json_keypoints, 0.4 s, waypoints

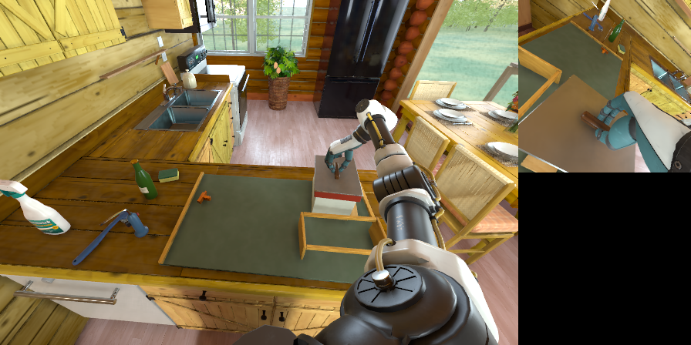R 374 -657 1019, -7 -2 -100, 74 67 -7, 12, tips 16 33 124, 24 59 125, 6 59 125, -10 43 56, -22 41 51. Base. Head -36 40. Camera 64 -58 1518, 61 -45 -65, -59 -81 0
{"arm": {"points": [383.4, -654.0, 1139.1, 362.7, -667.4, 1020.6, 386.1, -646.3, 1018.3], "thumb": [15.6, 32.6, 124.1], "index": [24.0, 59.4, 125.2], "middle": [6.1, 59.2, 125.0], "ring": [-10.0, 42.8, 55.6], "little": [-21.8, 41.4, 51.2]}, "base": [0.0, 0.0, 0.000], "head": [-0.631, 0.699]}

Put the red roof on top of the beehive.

{"arm": {"points": [375.3, -649.6, 1134.5, 362.6, -662.0, 1015.4, 377.4, -648.7, 1014.1], "thumb": [16.7, 49.5, 118.4], "index": [22.5, 51.2, 122.2], "middle": [5.8, 51.3, 121.5], "ring": [-10.1, 42.6, 55.6], "little": [-21.1, 40.6, 51.9]}, "base": [0.1, 0.0, 0.000], "head": [-0.630, 0.699]}
